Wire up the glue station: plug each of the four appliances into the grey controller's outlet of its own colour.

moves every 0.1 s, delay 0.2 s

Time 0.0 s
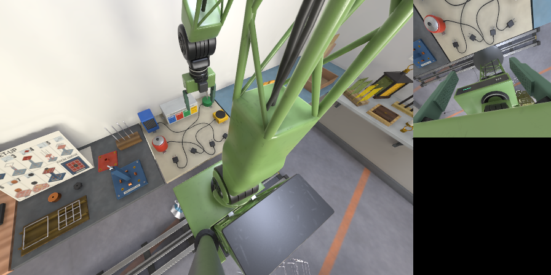C559 R497612357500600500592500540104e526459290

hold
B500502498
B500507494
B500513489
B500520483
B499527477
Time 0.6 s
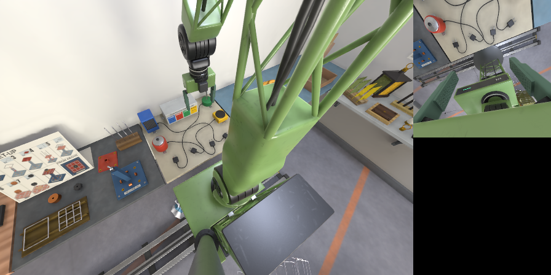C559 R497612357500600500592500540104e526459290

B499533471
B499539466
B496545462
B494550458
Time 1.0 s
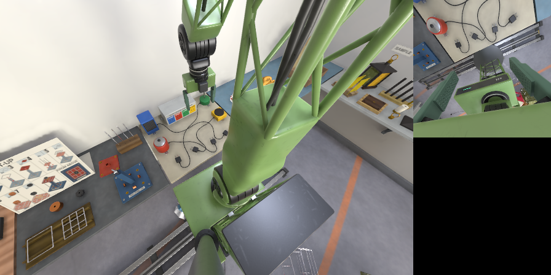C559 R497612357500600499592500540104e526459289

B493555454
B490559450
B487562448
B484564446
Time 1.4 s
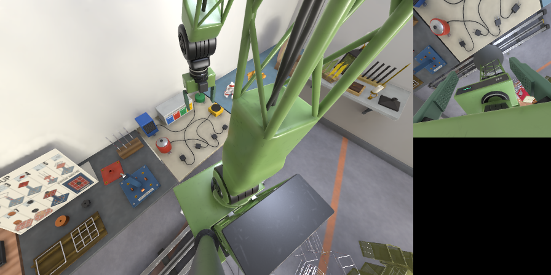C559 R497612357500600499592500540104e526459289

B481566444
B478567443
B474566443
B471564443
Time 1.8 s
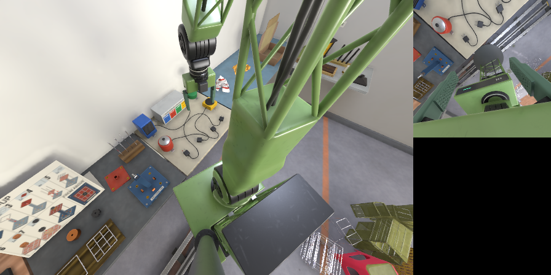C559 R497612357500600499592500540104e526459290

B470562444
B468559445
B466555447
B466551450
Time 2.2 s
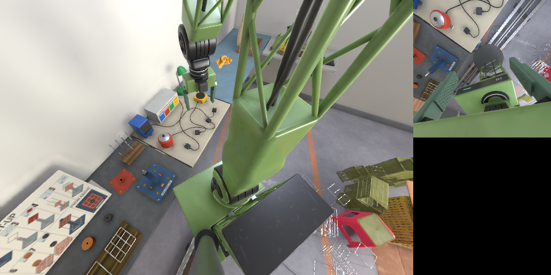C559 R497612357500600499592500540104e526459290

B467546453
B468541457
B470535461
B473530466
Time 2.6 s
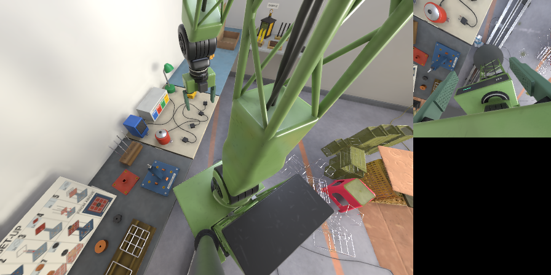C559 R497612357500600500592500540104e526459290

B477525470
B480520475
B484515481
B489510487
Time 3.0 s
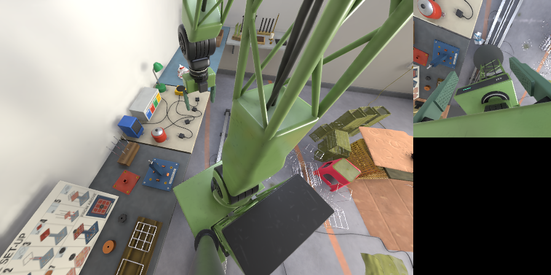C559 R497612357500600500592500540104e526459290

B494505493
hold
hold
hold
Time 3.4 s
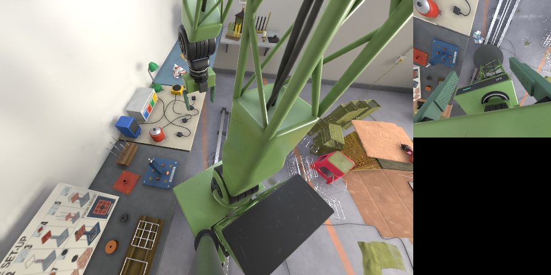C559 R497612357500600500592500540104e526459290

hold
R493506505500498500460
R484512512500496500460
R475520520500494500460
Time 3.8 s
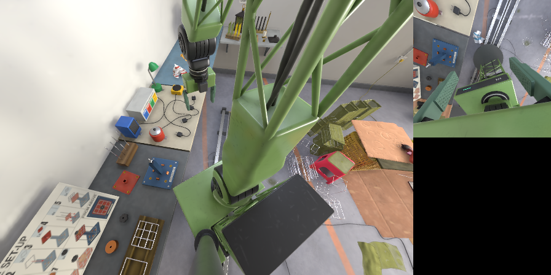C559 R496613358500600500591500541102e525459292

R470525523500492500466
R466529525500491500500
R465531526500490500500
R467534525500490501500
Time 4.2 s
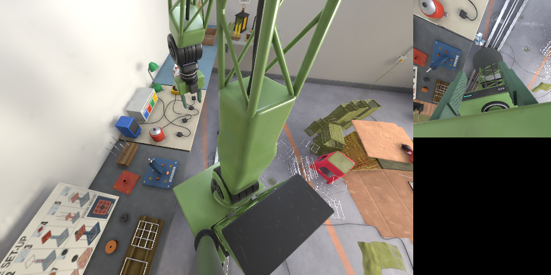C559 R484623367501600499586500551057e513463312

R468536524500490501500
R471539523501490501500
R473541520501491501500
R475543519500491500500
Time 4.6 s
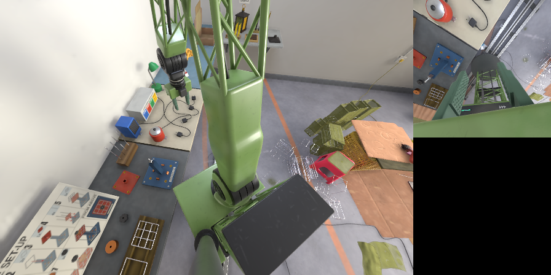C559 R470639378501600499577500564057e496472336

R477545518500490500500
R480547515501490501500
R483547513501491501500
R485549511500491500500
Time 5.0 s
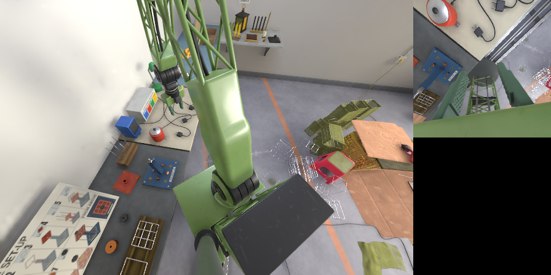C559 R460659386500600500567500574057e479486357

R487551510500490500500
R490552507500490501500
R492551506501491501500
R493550506501491500500
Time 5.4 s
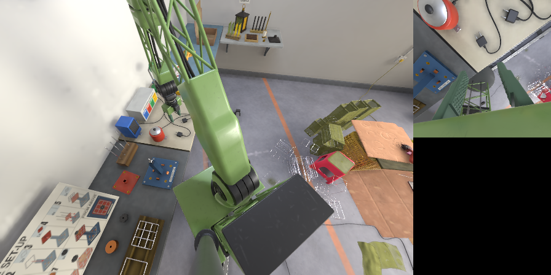C559 R454682390500600499555500584057e464504376

R494548505500491500500
R494549505500491500500
R494551504500491500500
R495546504500492500500
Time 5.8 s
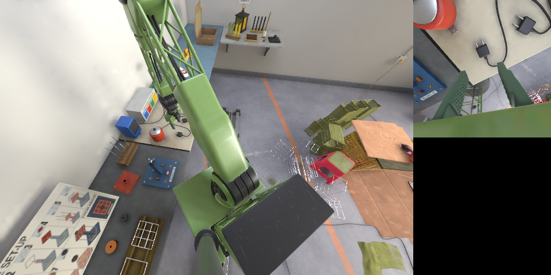C559 R451704392500600500543500590057e452525391

R495537503501493501500
R497523502501495501500
R498513501
hold
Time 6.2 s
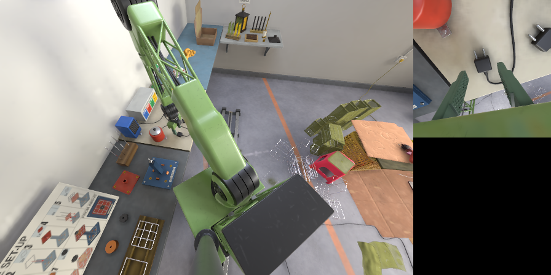C559 R449720394500600500533500594057e445541400

R500501500500500500500
R500500500
hold
hold
R502505500
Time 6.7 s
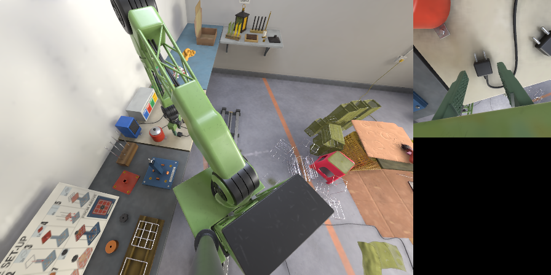C559 R449722394500600500533500595057e444543401

R503512499
R504518499
R505520498
R505518498
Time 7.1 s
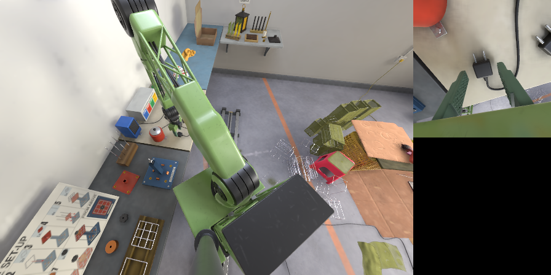C559 R450726393500600500533500595057e443548403

R504514499
R503508499
hold
hold
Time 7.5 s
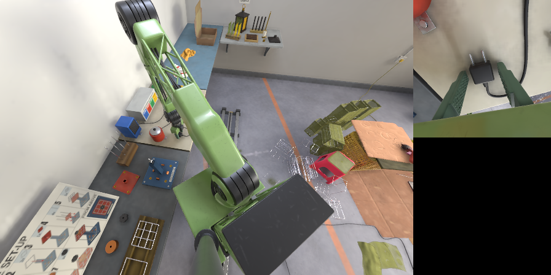C559 R452732393500600500533500595057e442555407

R500500500500500499460
R500500500500500499460
R500500500500500500460
R500500500500500500460
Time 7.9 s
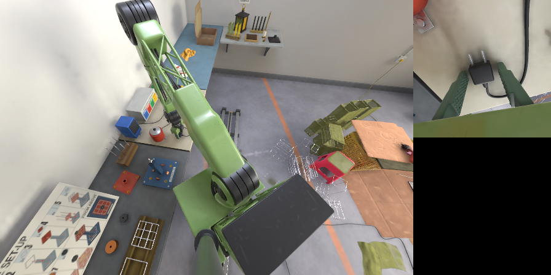C559 R452732393501600500533500595050e441555407

R500500500500500500463
hold
hold
hold
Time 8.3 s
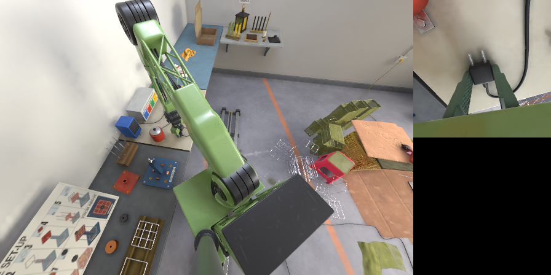C559 R452732393501600500533500595036e441555407

hold
hold
R499489502
R496478506500499500500
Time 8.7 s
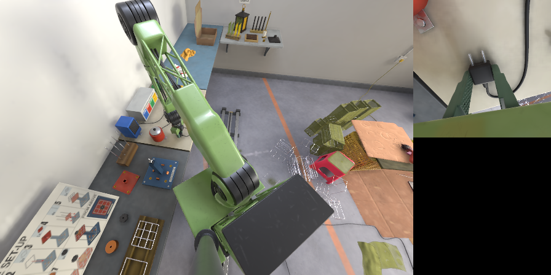C559 R452732393501600500533500595036e441555407

R490469516500498500500
R484468527500497500500
R478476536500497500500
R473487543500497500500
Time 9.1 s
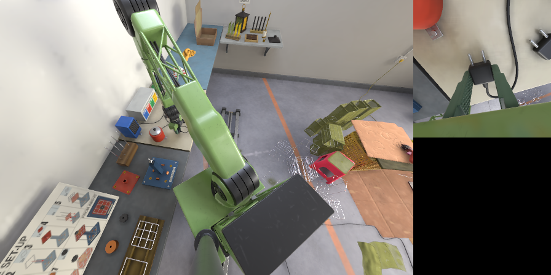C559 R448721400501600500530500595036e446542401

R470495547500497500500
R471496547500497500500
R471496546501497500500
R471496547501497501500
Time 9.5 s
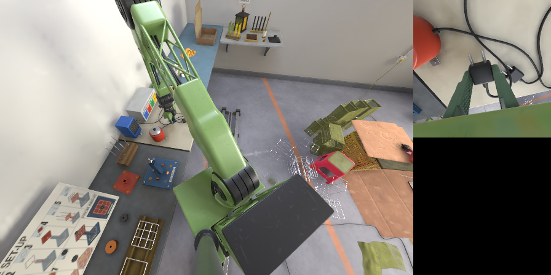C559 R435717419501600499526501597036e448540401

R471496547501497501500
R471497546500498501500
R471498546500497500500
R472497546501497500500
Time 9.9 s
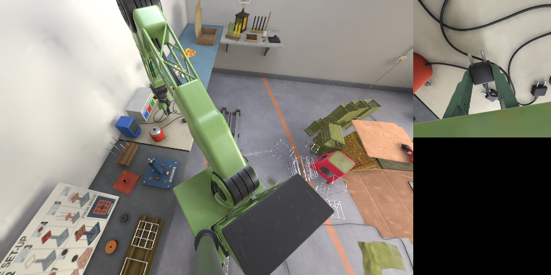C559 R423715440500600499522501598036e447545404

R473498543501498500500
R473500539501498501500
R473506532
R475512524
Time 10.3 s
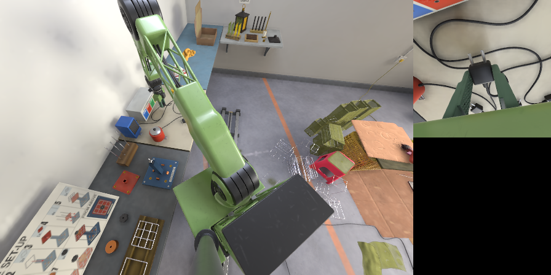C559 R411714459500600499518500598036e445553408

R476518516500500500500
R478521509
R485516504
R492508502
